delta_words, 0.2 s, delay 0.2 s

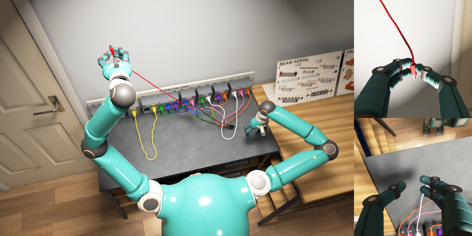R 430 1241 677, -1 100 -1, -99 -2 -11, 27, tips 0 -22 145, 12 22 147, -12 22 147. L -207 668 670, -29 23 93, -96 -6 -28, 5, tips 0 12 145, 12 -10 147, -12 -10 146. Base. Camera 1384, 2 85 53, 100 -2 0

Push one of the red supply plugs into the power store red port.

R right 0 open 1t500500500i500500500m500501500 L left 67 down 6 near 8 tipnear 4 ccw 8 tipleft 8 close 5t500480489i500517492m500515493 B500500500
